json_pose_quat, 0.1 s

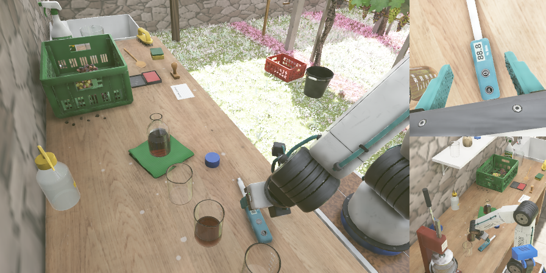R 555 -153 971, -9 -46 -88, -98 21 0, 70. Camera 841 134 1486, -33 -69 -64, -91 42 2
{"arm": {"position": [0.555, -0.153, 0.971], "rotation": [0.186, 0.611, -0.754, 0.154], "gripper": 0.070}}

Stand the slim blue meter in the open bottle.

{"arm": {"position": [0.554, -0.155, 0.962], "gripper": 0.062}}
